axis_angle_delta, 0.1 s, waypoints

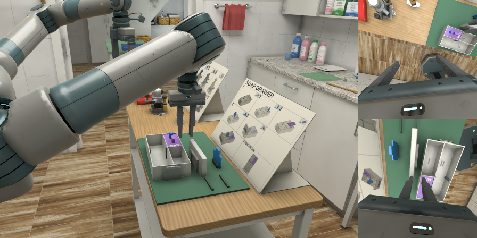R 655 -31 108, 0 0 -100, -91 41 0, 30. L 572 278 303, 0 0 -100, 0 -100 0, 128. Camera 64 -763 565, 56 73 -39, 80 -60 1

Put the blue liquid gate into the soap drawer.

right position: 2.5 -5.4 0.0; rotation: -0.18 0.46 -0.87 1.2
left position: 0.0 0.0 0.0; rotation: 0.78 -0.63 0.06 0.1
